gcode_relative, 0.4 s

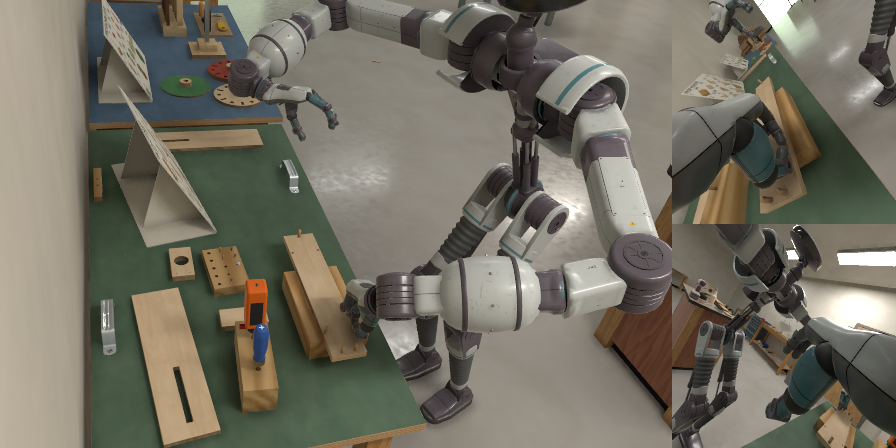R 454 -329 1036, -39 51 -77, -44 63 64, 96, tips 21 0 153, 29 117 155, 6 117 154. L 673 253 877, 12 -9 -99, 21 98 -7, 0, tips 24 -46 133, 27 -69 135, 9 -56 79. Base. Camera 1322 1001 1888, -48 -64 -60, -85 51 13

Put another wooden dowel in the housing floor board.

T1 G91 G1 X0.0 Y0.0 Z0.0 A0.0 B0.0 C0.0 S96.8
T2 G91 G1 X0.0 Y0.0 Z0.0 A0.0 B0.0 C0.0 S4.7
T2 M100 (thumb) -0.1 7.1 -0.3
T2 M100 (index) -1.1 -8.0 -0.2
T2 M100 (middle) 0.0 1.5 5.3
